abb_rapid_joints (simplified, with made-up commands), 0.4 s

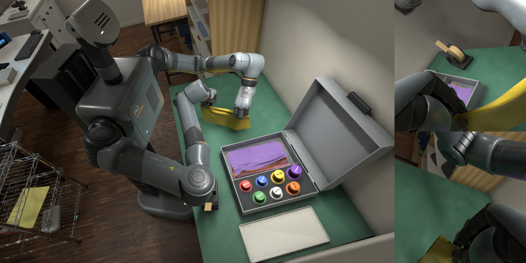R joints 74 30 -80 130 52 -60 42, 308 178 907, 0 0 -100, 18 98 -1, 0, tips 18 45 121, 24 58 124, 6 55 123, -14 43 56. L joints 27 46 -16 120 91 -96 -45, 462 141 909, 0 0 -100, 18 98 0, 0, tips 17 -45 120, 25 -58 124, 6 -54 123, -14 -42 57. Torso joints 592. Base. Camera 476 -449 1599, -22 55 -80, 97 19 -13
T_ROB_R: MoveAbsJ [74.4,29.7,-79.8,130.1,51.9,-59.8,41.5], v10, fine, tool0;
T_ROB_R: g_MoveTo 0.0;
T_ROB_R: Set_thumb [17.6,45.3,120.6];
T_ROB_R: Set_index [24.5,57.6,124.0];
T_ROB_R: Set_middle [5.6,54.6,123.0];
T_ROB_R: Set_ring [-13.6,43.1,56.1];
T_ROB_L: MoveAbsJ [26.9,45.7,-15.5,119.9,91.0,-96.2,-44.6], v10, fine, tool0;
T_ROB_L: g_MoveTo 0.0;
T_ROB_L: Set_thumb [17.5,-44.7,120.4];
T_ROB_L: Set_index [24.5,-58.2,124.4];
T_ROB_L: Set_middle [5.6,-54.1,122.5];
T_ROB_L: Set_ring [-13.5,-42.5,56.6];
Set_torso [591.5];
Set_base [0.0,0.0,0.0];

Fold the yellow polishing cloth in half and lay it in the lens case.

T_ROB_R: MoveAbsJ [76.6,35.1,-77.3,126.1,70.2,-52.1,16.3], v100, fine, tool0;
T_ROB_R: Set_thumb [21.4,68.3,108.5];
T_ROB_R: Set_index [23.5,42.8,117.8];
T_ROB_R: Set_middle [5.6,42.0,116.1];
T_ROB_R: Set_ring [-13.4,43.2,56.1];
T_ROB_L: MoveAbsJ [26.8,46.3,-14.0,116.2,86.1,-91.9,-38.2], v150, fine, tool0;
T_ROB_L: Set_thumb [20.6,-67.5,108.3];
T_ROB_L: Set_index [23.5,-41.9,117.7];
T_ROB_L: Set_middle [5.6,-43.3,116.7];
T_ROB_L: Set_ring [-13.4,-42.5,56.5];
